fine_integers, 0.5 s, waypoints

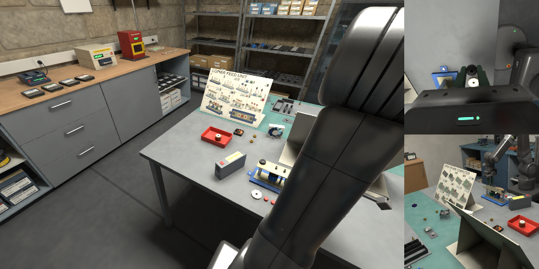R 371 -132 69, 0 -1 -100, -100 -1 0, 25. Base. Camera -96 46 625, 67 42 -60, 53 -85 0
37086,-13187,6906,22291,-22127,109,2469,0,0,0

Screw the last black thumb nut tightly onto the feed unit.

43227,-9418,13666,22372,-22052,-66,22,11,15,0
